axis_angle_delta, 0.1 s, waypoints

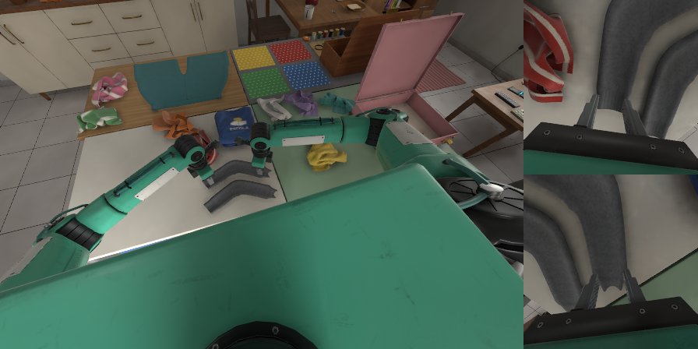R 483 -134 836, 0 0 -100, 86 -50 0, 40. L 502 95 836, 0 -1 -100, -92 -38 0, 39. Base. Head -18 62. Camera 117 -20 1497, 44 -14 -88, -30 -95 0

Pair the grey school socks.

right position: -0.1 -0.1 -1.1; rotation: 0.26 -0.67 0.70 0.5
left position: 0.0 0.0 -1.1; rotation: 0.20 0.08 -0.98 0.9; gripper: 3.7
base: 0.0 -0.1 0.0
